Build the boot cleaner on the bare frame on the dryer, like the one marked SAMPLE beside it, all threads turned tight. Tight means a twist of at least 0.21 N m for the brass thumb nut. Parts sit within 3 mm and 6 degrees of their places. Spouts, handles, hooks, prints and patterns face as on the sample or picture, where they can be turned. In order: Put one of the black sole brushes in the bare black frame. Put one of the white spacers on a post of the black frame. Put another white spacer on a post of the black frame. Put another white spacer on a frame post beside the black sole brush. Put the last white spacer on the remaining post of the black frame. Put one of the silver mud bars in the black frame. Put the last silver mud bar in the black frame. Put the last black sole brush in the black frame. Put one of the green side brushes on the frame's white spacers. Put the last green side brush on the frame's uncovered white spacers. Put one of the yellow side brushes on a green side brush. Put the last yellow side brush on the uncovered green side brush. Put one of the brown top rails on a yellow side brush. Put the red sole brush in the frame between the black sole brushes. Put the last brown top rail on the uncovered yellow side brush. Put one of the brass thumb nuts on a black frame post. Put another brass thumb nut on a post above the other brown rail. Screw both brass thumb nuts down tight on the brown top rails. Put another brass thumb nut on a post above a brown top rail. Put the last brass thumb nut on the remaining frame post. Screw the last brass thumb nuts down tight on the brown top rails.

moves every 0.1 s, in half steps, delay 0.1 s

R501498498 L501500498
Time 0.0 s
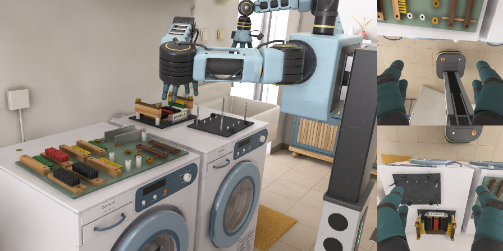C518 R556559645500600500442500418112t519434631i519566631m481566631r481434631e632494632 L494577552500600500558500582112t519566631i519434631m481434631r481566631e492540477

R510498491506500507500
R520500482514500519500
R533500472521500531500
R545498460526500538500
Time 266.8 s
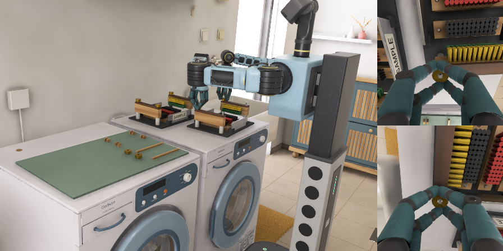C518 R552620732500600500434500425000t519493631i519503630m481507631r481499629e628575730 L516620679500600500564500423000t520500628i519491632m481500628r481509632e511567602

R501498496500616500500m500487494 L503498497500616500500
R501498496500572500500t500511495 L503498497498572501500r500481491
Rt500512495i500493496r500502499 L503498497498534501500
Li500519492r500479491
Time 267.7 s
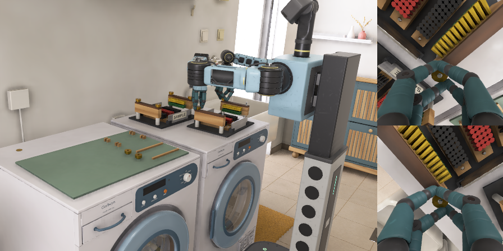C518 R552620732500600500406500467000t519489632i519500628m481513632r481504625e628576730 L516620679500600500518500402000t520500628i519492631m481505625r481513633e512567603

R501498498500456500500t500486499i500525503m500512499r500472506 L502500499500456500500t499524503i500483500m500470506r500511498
R501496498500418500500i500529504m500511499r500468507 L502498499502418499500t499521502i500483500m500467507r500511499
R501494498500388500500i500533505r500464507 L504500499500390500500i500487500m500469505
R503502497499376498500i500529504r500465505 L501498498500378500500t500504500i500495500m500489501
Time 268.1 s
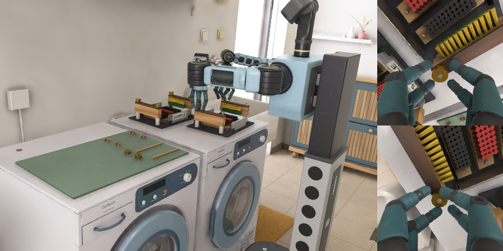C518 R552620732500600500429500430034t519476631i519525631m481524631r481475631e628575730 L516620679500600500557500418035t519526631i519474631m481472632r481524631e512567603

R501500498500372500500i500507501r500488501 L501500498500376500500t500500499i500499500m500499500
R501500498500372500500i500497500r500502500 L501500496500376500500t500499500i500501500m500504500
R501498498500370500500i500494500r500508500 L501500496500376500500
R501498498500370500500 L501498496500376500500
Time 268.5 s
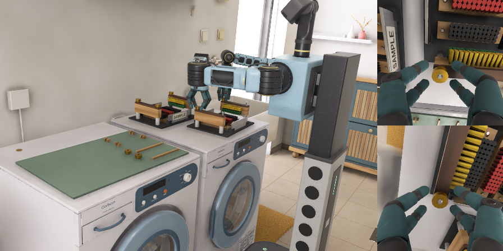C518 R552620732500600500493500400035t519475631i519527631m481525631r481472631e628575730 L516620679500600500596499473035t519525631i519475631m481474631r481525632e512568603

R501498498500370500500r500504500 L501498498501376502500
R501498498500382500500 L501498498501388502500
R501498498500418500500i500499500 L501498498501422502500
hold
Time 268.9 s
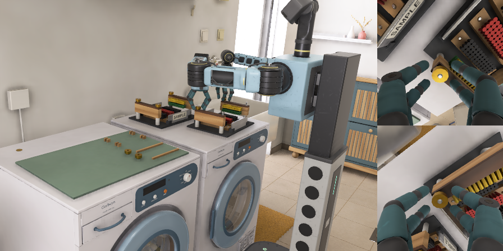C518 R552620732500600500550500413034t519475631i519526631m481525631r481475631e628574730 L516620679500600500596500529035t519525631i519475631m481475631r481525632e512568603

hold
hold
hold
R491500492 L503500489
R484500488 L507500479
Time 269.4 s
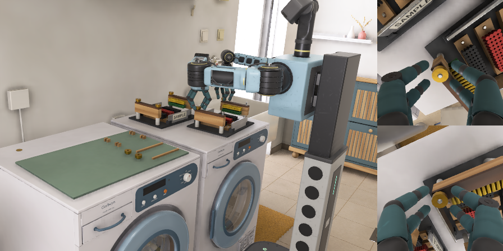C518 R552620732500600500553500415034t519475631i519525631m481525631r481475631e628574730 L516620679500600500595500532035t519525631i519475631m481475631r481525632e511568602

R477500484 L509500473
R476498482t500505500i500496500m500496500r500505500 L509500473t500494500i500505500m500506500r500494500
R483498486 L507500479
R491498492501498502500t500505500i500496500m500496500r500505500 L505500488499498498500t500494500i500505500m500506500r500494500
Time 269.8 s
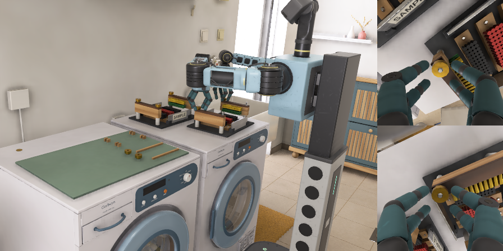C518 R549620730500600500553500415030t519478631i519524631m481523631r481477631e625574729 L517620676500600500595500532030t519522631i519477631m481477632r481523632e510568599

Rt500505500i500496500m500496500r500505500 Lt500499500i500505500m500506500r500494500
Rt499500500i500496500m500496500r500505500 L501498496i500500501m500506499r500494499
R501498498500498500500t500499500i500499500m500496500r500505500 L501498496500498500500i500499500m500506500r500494500
Ri500501500m500496500r500505500 Lm500506500r500494500
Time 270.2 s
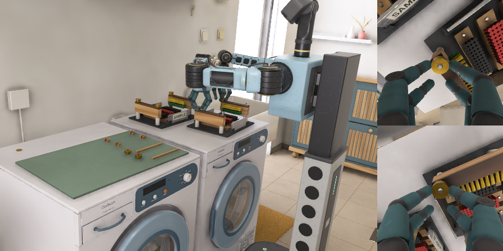C518 R548620730500600500554500416024t519480631i519521631m481519631r481483631e625574729 L518620675500600500594500533026t519521632i519479632m481484631r481516631e510568599

R501500498502498499500m500496500r500505500 Li500500499m500505500r500495500
R499500498502498499500m500496500r500505500 L501500498500498500500m500505500r500494500
Rm500496500r500505500 Lm500506500r500494500
R501498498500498500500m500496500r500505500 L501500498502496499500m500505500r500495500
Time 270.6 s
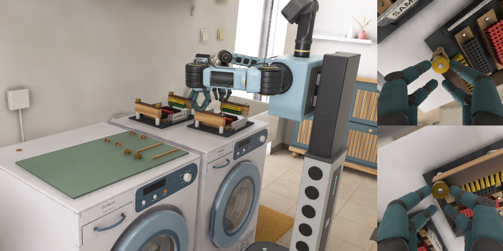C518 R548620730500600501555500416026t519480631i519522631m481514631r481488631e624574729 L518620675500600500594500534027t519521632i519478631m481490631r481509631e510568599

R501498498500498500500m500496500r500505500 Lt500498499i500501500m500501499r500499499
Rm500501500r500505500 Lt500488496i500515495m500514493r500486493
R501498498500498500500t500506498i500492498m500494498r500507497 L499498496500498500500t500479491i500529487m500526483r500473483
Rt500516494i500477491m500480490r500520489 Lt500473487i500537479m500534475r500466474
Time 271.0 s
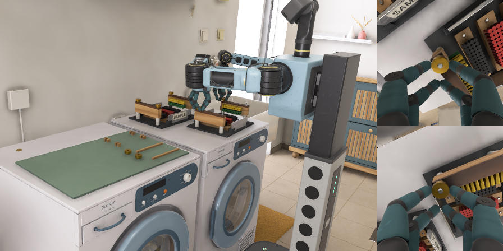C518 R548620730500600500555500417026t519480631i519522631m481511631r481494631e624574729 L518621675500600500594500535023t519519631i519480630m481494630r481505630e510568598

Rt500503500i500501500m500496500r500501500
Rt500499500i500502500m500498501
Li500535480r500468475
Rm500496500
R499498498500508500500t500507498i500489497m500490495r500510495 L498498499501510502500
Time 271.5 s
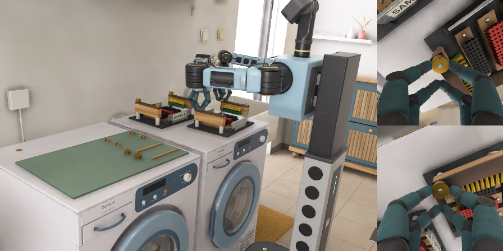C518 R548620730500600500556500417025t519481631i519522631m481508631r481494631e624574729 L518621675501600500593500536021t519519630i519482630m481495630r481504630e510568598

R498498501500524500500t500517494i500475490m500476486r500524486 L495498497501524502500
R497498503500540500500t500525488i500464480m500466475r500534474 L493498496500540500500
R497498505500550500500t500525487i500464479m500467474r500534473 L491496496502548499500
R497498505500554500500m500466474r500534473 L489496499502552499500
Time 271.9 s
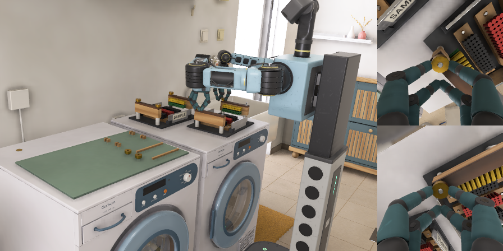C518 R548620730500600500541500409020t518483630i519519630m481506630r481497630e624574729 L517621674500600500598500520020t519518630i519482630m481495630r481504630e509568598

R497498505500554500500m500467475 L490498501502554499500
R497498505502546499500t501524488 L492498500500546500500
L495498497500530500500
R500498500502516499500
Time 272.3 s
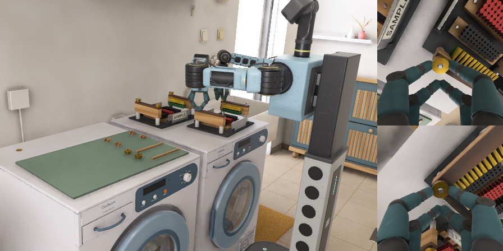C518 R547620731500600500517500401019t518484630i519519630m481506630r481497630e623575729 L516621675501600500600499494019t520518630i519483630m481495630r481504630e509568598

R506498498
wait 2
Rt500518492i500472486m500473483r500527482 Lt499481492i500527487m500526483r500474483
R508498498500498500500t500506498i500490497m500490495r500510495 Lt500493498i500510497m500509496r500491496
Rt500499500i500501500m500501500r500499500 Lt500501500i500499500m500499500r500501500
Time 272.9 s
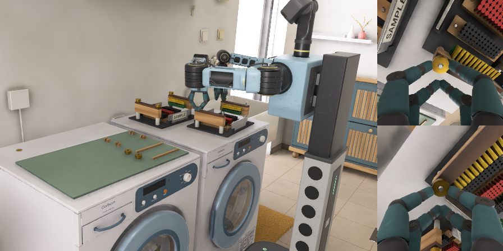C518 R547620731500600501514501401019t518484630i519519630m481506630r481496630e623575729 L516621674501600500600499492020t520518630i519483630m481495630r481504630e509568598

Rt500497500i500503500m500503500r500497500 Lt500503500i500497500m500497500r500503500
Rt500496500i500505500m500505500r500495500 Lt500504500i500495500m500495500r500505500
Rt501489500i500511500m500516500r500481500 Lt499510500i500489500m500483500r500518500
Rt501487500i500511500m500516500r500481500 L502498499i500492500
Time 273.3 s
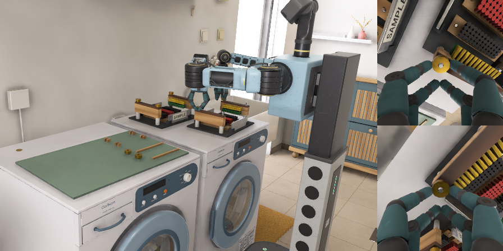C518 R547620732500600500515500401031t518478630i519525631m481513631r481489631e624575729 L515620674500600500600500492031t520524631i519477631m481488631r481512631e509568598

Rt501493501i500505500 Lt499503500i500497500m500487500r500514500
Rt500502501i500497500 Lt499497500m500493500r500507500
R501490496m500503500r500497500 L501490498
R500476494 L499476496501498502500
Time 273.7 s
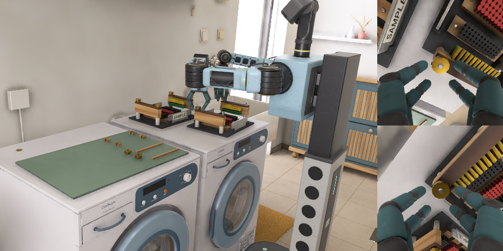C518 R547620732500600500515500401039t518473631i519528631m481525631r481475631e624575729 L515620675501600500600499492037t518526631i519473631m481475631r481525631e509568598

R500462477500492500500t500501500 L492462494501492502500
R496452449500482500500 L479452492500482500500
R492458415500470500500t500499500r500499500 L463456488500470500500t500501500m500499500r500501500
R492472384500462500500e471488492 L449472483500460500500
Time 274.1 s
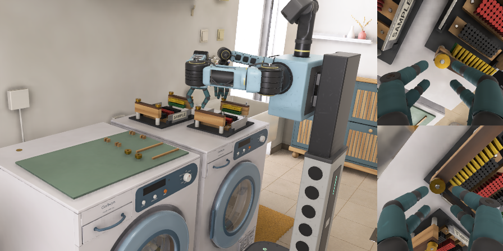C518 R547615727500600500520500402036t518474631i519526631m481526631r481474631e622573729 L514615674500600500600500498036t518526631i519474631m481474631r481525631e509565597

R491486367500456500500 L442486479500454500500
R491494361499452498500 L438496478500452500500
R492498371499456498500 L445498482500456500500
R494500398499464498500 L454498486501466502500
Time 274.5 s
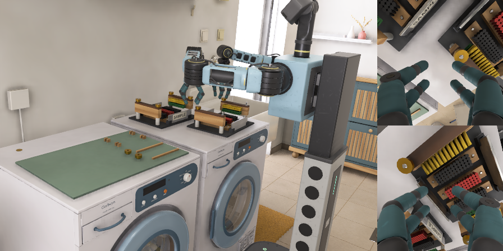C518 R545612704500600501546501411037t518473631i519526631m481526631r481474631e617572727 L503612671501600500597499525037t518527631i519474631m481474631r481526631e508565595

R497500430498464501500 L470498490501464502500
R500500463498454501500 L486498494501450502500
R502500485498434501500 L498500499500424500500
R503498495500412500500 L502500499500396500500
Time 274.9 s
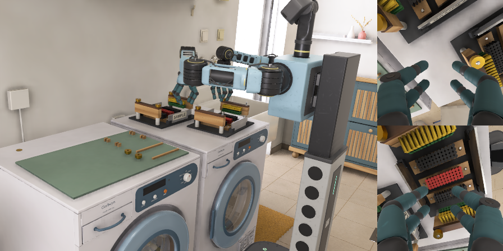C518 R544612696500600501563501422037t518473631i519526631m481526631r481474631e614572725 L499612670500600500589500545037t518527631i519474631m481474631r481526631e508564594

R502498499500396500500 L502500499500376500500
R502498499500386500500 L501498498500366500500
R502498499500384500500 L501498498500362500500
R501498498500382500500 L501498498501360502500
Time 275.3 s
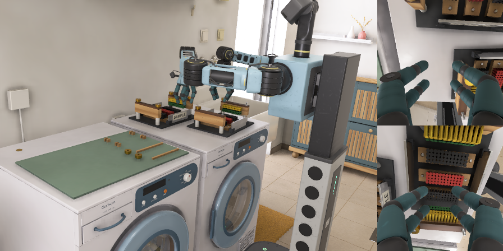C518 R544612696500600500597500476037t518473631i519526631m481526631r481474631e614572725 L499612670500600500533500594037t518527631i519474631m481474631r481526631e508565594

R501498498500382500500 L504500499501360502500
R502500499500382500500 L504500499500360500500
R502500499500382500500 L502498499500360500500
R502500499500384500500 L501498498500360500500
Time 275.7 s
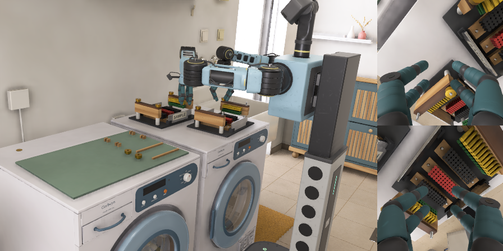C518 R544612696500600500595500533037t518473631i519526631m481526631r481474631e614571725 L499612670500600500466500594037t518527631i519474631m481473631r481526631e508565594

R502500499500382500500 L501498498500360500500
R501498498500382500500 L501500498500360500500
R501498498500382500500 L502500499500360500500
R501498498498382501500 L502500499500360500500
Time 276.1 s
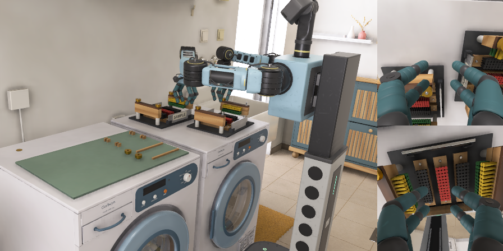C518 R544612696500600500555500584037t518473631i519526631m481526631r481474631e614570725 L499612670500600500410500543037t518527631i519474631m481473631r481526631e508566594

R502500499498382501500 L504498499500360500500
R502500499500382500500 L503498497500360500500
R502498499500382500500 L501498498500360500500
R501498498500382500500 L501500498500360500500
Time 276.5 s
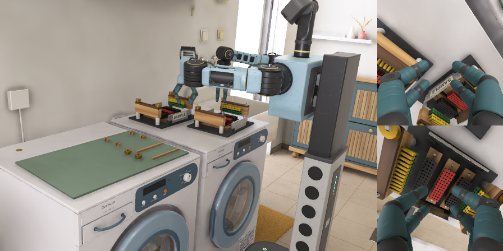C518 R544612696500600500492500600037t518473631i519526631m481526631r481474631e614570725 L499612670500600500405500467037t518527631i519474631m481473631r481526631e508566594

R501498498500390500500 L501500498500370500500
R502498499500404500500 L501500498500386500500
R502498499500430500500 L502498499500416500500
R502500499500458500500 L502498499500450500500
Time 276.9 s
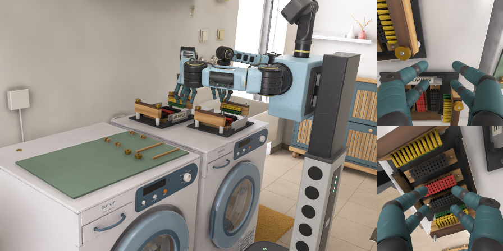C518 R544612696500600500434500575037t518473631i519526631m481526631r481474631e614570725 L499612670500600499454499411037t518527631i519474631m481473631r481526631e508566594

hold
hold
hold
L501498498
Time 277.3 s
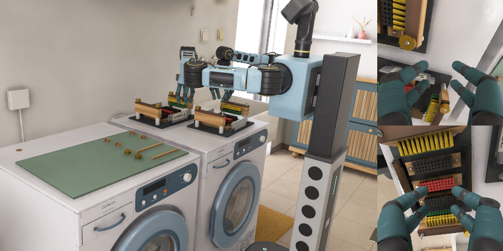C518 R544612696500600500428500570037t518473631i519526631m481526631r481474631e614570725 L499612670500600499463499407037t518527631i519474631m481473631r481526631e508567595

hold
hold
hold
R504498499 L502498499
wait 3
R502500499
B500505501
B500514502
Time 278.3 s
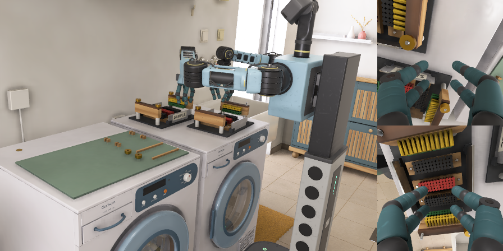C518 R544612696500600500428500570037t518473631i519526631m481526631r481474631e614570725 L499612670500600499463499407037t518527631i519474631m481473631r481526631e508566594

B501525504
L495500491502500499500 B501535506
L495500491 B501544508
B501552510
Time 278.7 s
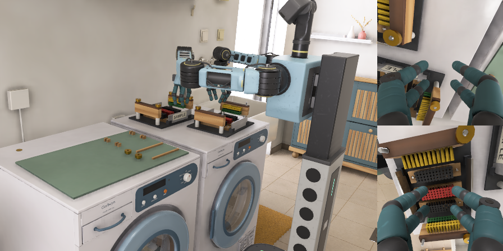C518 R535612684500600500427501569037t518473631i519526631m481526631r481474631e603570714 L490612658500600499464499407037t518527631i519474631m481473631r481526631e499567582

B501558511
B501563511
B501567512
B501568512
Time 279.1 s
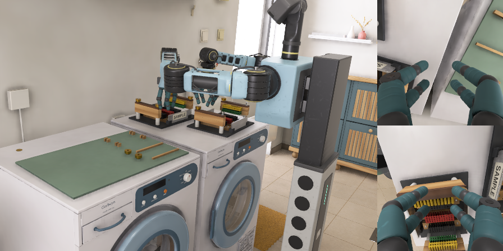C518 R519612665500600500425500567037t518473631i519526631m481526631r481474631e584570694 L475612637500600500467500406037t518527631i519474631m481473631r481526631e485566558

B501568512
R501498498 B501566512
B501563512
B501558511
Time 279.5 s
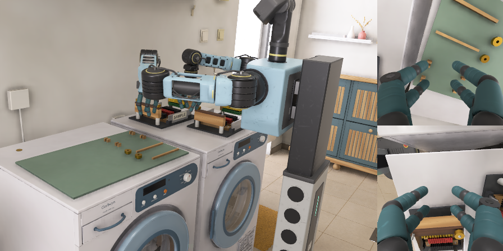C518 R499612639501600500423500564037t518473631i519526631m481526631r481474631e564570671 L456612609500600500470500405037t518527631i519474631m481473631r481526631e469566532

B501552509
B500544508
B500535506
B500525504
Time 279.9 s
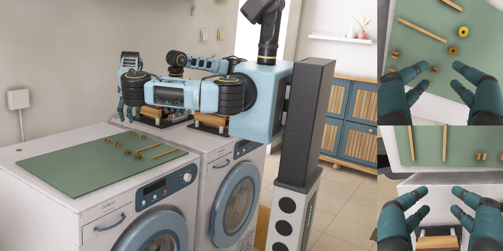C518 R485612617501600500421500562037t518473631i519526631m481526631r481474631e551570655 L442612587500600500473500404037t518527631i519474631m481473631r481526631e460566513

B501515502
hold
hold
hold
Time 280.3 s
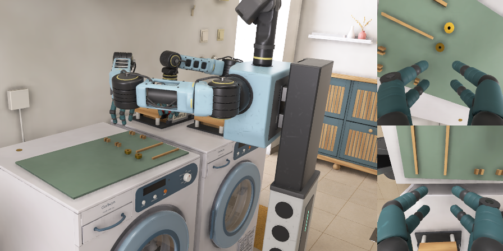C518 R483612615501600500421501561037t518473631i519526631m481526631r481474631e549570652 L440612584500600500473500404037t518527631i519474631m481473631r481526631e458566510

hold
hold
hold
hold
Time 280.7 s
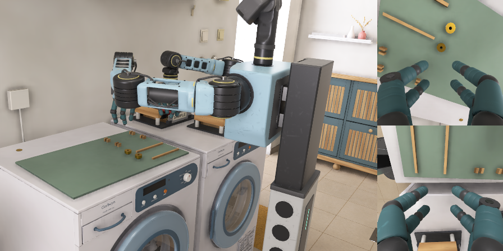C518 R483612615500600500421500561037t518473631i519526631m481526631r481474631e548570652 L441612584500600500473500404037t518527631i519474631m481473631r481526631e458566510

hold
L505514496
L507532494
L504562493
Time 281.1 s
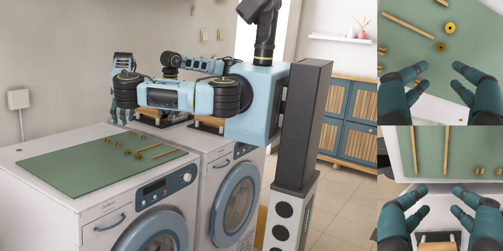C518 R483612615500600500421500561037t518473631i519526631m481526631r481474631e548570652 L441613584500600500473500404037t518527631i519474631m481473631r481526631e457567509

L505584494
L503584497
L503568497
L502540499
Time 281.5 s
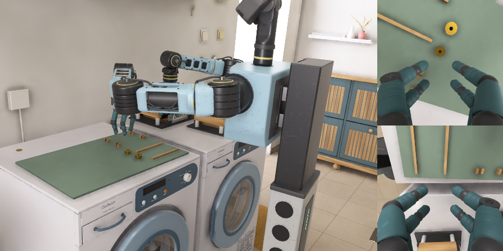C518 R483612615500600500421500562037t518473631i519526631m481526631r481474631e548570652 L441627583500600499473500404037t518527631i519474631m481473631r481526631e458573509

L501520498
hold
hold
hold
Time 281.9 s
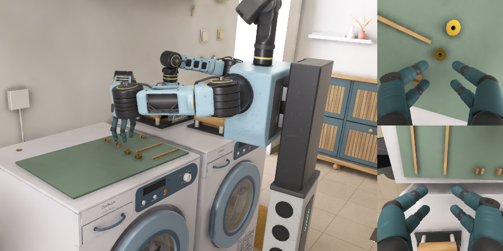C518 R483612615500600500421500561037t518473631i519526631m481526631r481474631e548570652 L441629583500600500473500404037t518527631i519474631m481473631r481526631e458574508

L502506499
L504514499500498500500
L504530499
L504544499
L502554499
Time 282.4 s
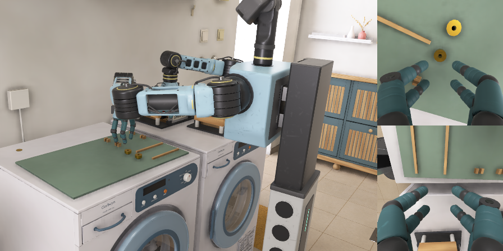C518 R483612615500600500421500561037t518473631i519526631m481526631r481474631e548570652 L441633583500600500474500403037t518527631i519474631m481473631r481526631e458576509

L502558499
L501550498
L501536498
hold
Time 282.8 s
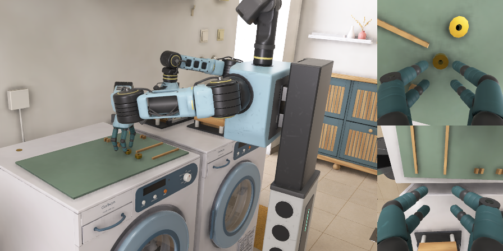C518 R483612615500600500421500561037t518473631i519526631m481526631r481474631e548570652 L441641583500600499474500403037t518527631i519474631m481473631r481526631e459579509

hold
hold
Lt500495500i500505500m500505500r500495500
Lt500489500i500511500m500511500r500488500
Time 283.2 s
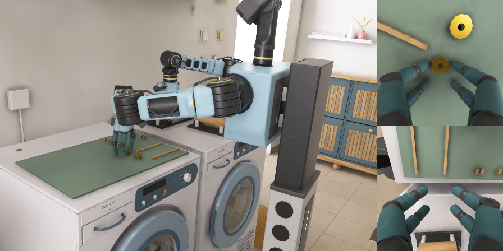C518 R483612615500600500421500561037t518473631i519526631m481526631r481474631e548570652 L441643583500600500474500403037t518526631i519474631m481474631r481526631e459580509

Lt500489500i500511500m500511500
Lt500492500
Lt500498498i500504498m500503498r500497498
L502500499t500493496i500513494m500510495r500490495
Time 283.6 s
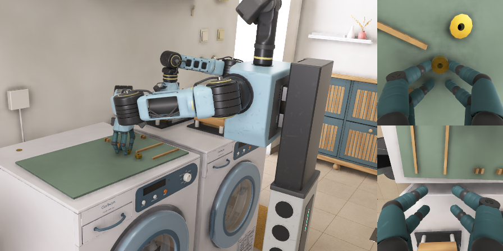C518 R483612615500600500421500561037t518473631i519526631m481526631r481474631e548570652 L441643583500600500474500403022t518519632i519480632m481484631r481515631e459580509

Lt500488494i500521490m500517491r500484491
Lm500514493r500486493
Lt500485495i500521491m500511495r500489495
Lm500508497r500492497
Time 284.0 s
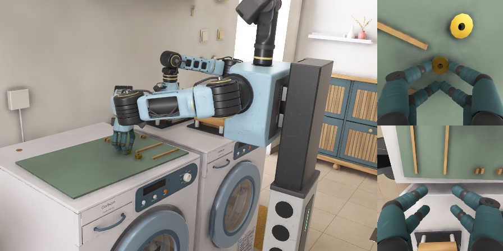C518 R483612615500600500421500561037t518473631i519526631m481526631r481474631e548570652 L441643583500600500474500403020t518518630i519482630m481494626r481506626e459580509

Lt500486495
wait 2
L502484499
L502468499
L502438499
R501498498 L503414495
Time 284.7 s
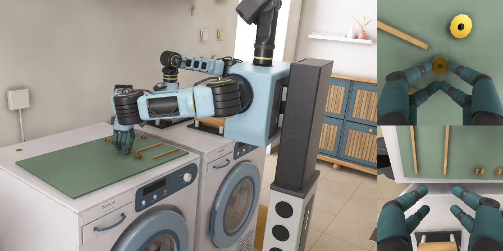C518 R483612615500600500421500561037t518473631i519526631m481526631r481474631e548570652 L441640583500600500474500403020t518518630i519482630m481494626r481506626e459578509

R497498488 L505396482
R489498476 L510388464
R477500457 L515392435
R466500439 L520404411
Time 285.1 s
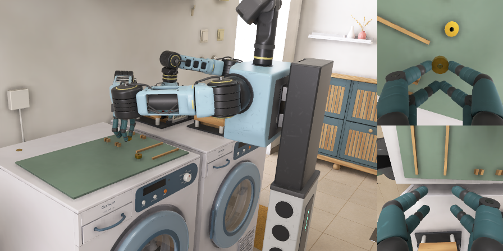C518 R481612612501600500421501562037t518473631i519526631m481526631r481474631e546570650 L442622579500600500474500403020t518518630i519482630m481494626r481506626e457571504

R457500423 L524426387
R452498414 L528448373
R451498408 L530472365498498499500
R449498409 L531486362
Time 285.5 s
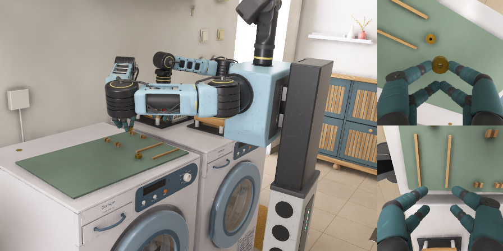C518 R474612599501600500421501562037t518473631i519526631m481526631r481474631e536569641 L446612561499600501474500403020t518518630i519482630m481494626r481506626e456568485

R449498409 L531496362
R449502411 L532500364
R452516412 L531500368
R456536419 L530500379498498499500
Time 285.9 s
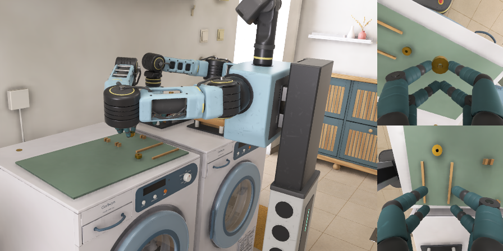C518 R466612586501600500421501562037t518473631i519526631m481526631r481474631e526568629 L450611541499600500475500403020t518518630i519482630m481494626r481506626e462568464

R466564439 L525500407
R479584462 L518500439
R491582484 L510500470
R498566494
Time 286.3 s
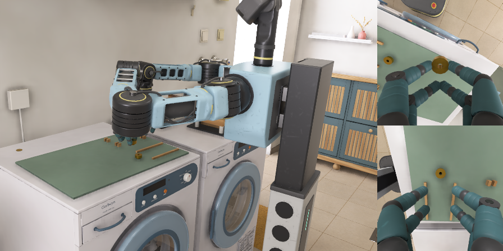C518 R460622576501600500421501562037t518473631i519526631m481526631r481474631e522572620 L453612527499600500475500403020t518518630i519482630m481494626r481506626e469567452

R500538500
L504498499
hold
R504500501
